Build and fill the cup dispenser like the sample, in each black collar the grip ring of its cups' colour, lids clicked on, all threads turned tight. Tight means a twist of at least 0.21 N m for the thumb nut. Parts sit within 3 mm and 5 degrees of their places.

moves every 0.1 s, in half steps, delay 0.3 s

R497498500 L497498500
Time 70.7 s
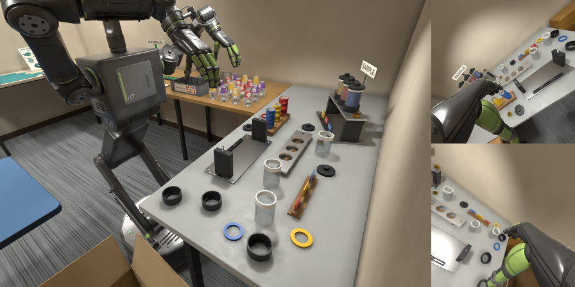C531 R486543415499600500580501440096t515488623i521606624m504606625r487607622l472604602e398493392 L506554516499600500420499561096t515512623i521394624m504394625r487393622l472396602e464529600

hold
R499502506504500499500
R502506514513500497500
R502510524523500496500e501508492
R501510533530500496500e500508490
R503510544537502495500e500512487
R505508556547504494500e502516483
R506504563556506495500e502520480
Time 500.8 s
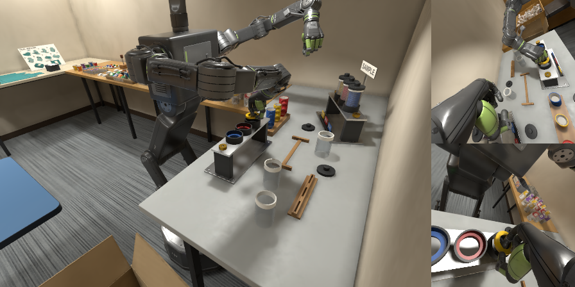C531 R536599462500600500461500592003t518533607i519555608m507545563r490543556l478542551e497537388 L596550507500600500515500599009t517470606i518436608m506457574r490460566l479461560e557526584

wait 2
R498498501489500496500
R500498503480500491500t499501499
R500496503477500491500
R500498503477500491500
R498500504475500489500
R495502504475500489500e517460530
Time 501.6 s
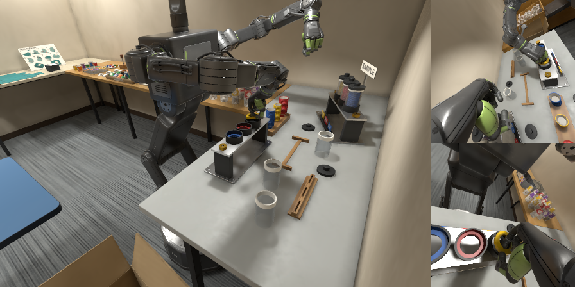C531 R536599462504599490461510592003t517533607i519555608m507545563r490543556l478542551e498533390 L596550507500600500515500599009t517470606i518436608m506457574r490460566l479461560e557526584

R494502505478500489500
R494502505480500491500
R494506505488500495500
R495508504e506508508
R496508501e504520502
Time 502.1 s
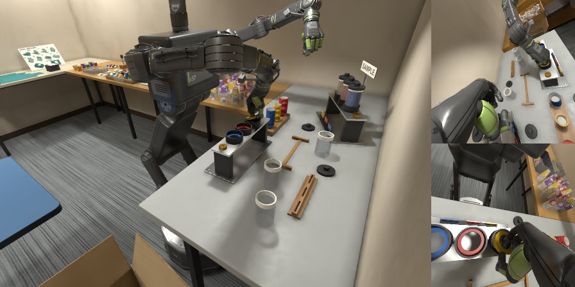C531 R536600462513594467463535586003t517532607i519554608m507545563r490543556l478542551e503522398 L596550507500600500515500599009t517470606i518436608m506457574r490460566l479461560e557526584

R497508500e503526497
R497506500
R497506500
hold
hold
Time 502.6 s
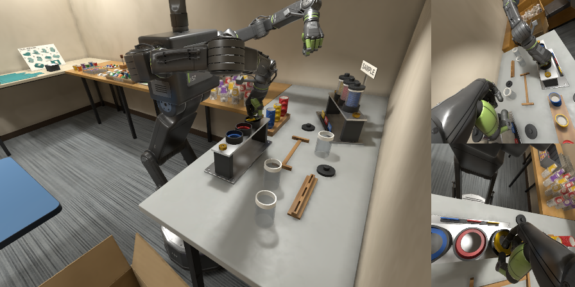C531 R536602463514593466464537586003t517532607i519554608m507545563r490543556l478542551e504525399 L596550507500600500515500599009t517470606i518436608m506457574r490460566l479461560e557526584

hold
Ri501495497
Rt500501500i500498499
R497496500t500499500i500501500
Rt500496501i500503500
Rt500494500i500505499
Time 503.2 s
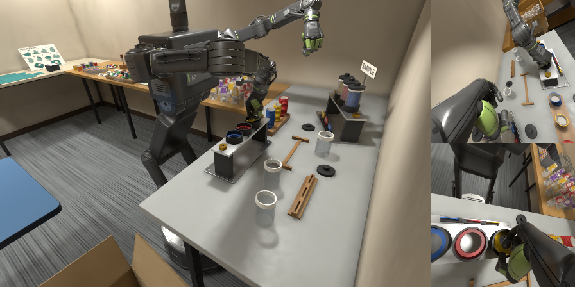C531 R536603463514593466464537586003t517532607i519555608m507545563r490543556l478542551e504526399 L596550507500600500515500599009t517470606i518436608m506457574r490460566l479461560e557525584

Rt500491501i499512499m500499505r500500503l500498503
Rt500497499i499510500m500498507r500499504l500499503
Rt500501499i499506500m500498507r500498507l501498506
Ri499502500m500500506r500499504l501499503
Rm500500505r500501504
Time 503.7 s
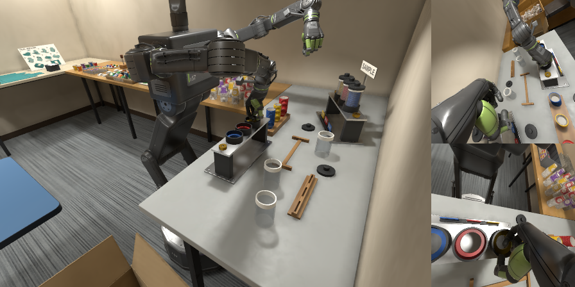C531 R536603463514593466464537586016t517524607i518565607m507544567r490542558l478541553e504526399 L596550507500600500515500599009t517470606i518436608m506457574r490460566l479461560e557525584

R497496500r500500502l500500502
R497490500r500500502
R497484500
Rr500499501l500500502
Rr500499501
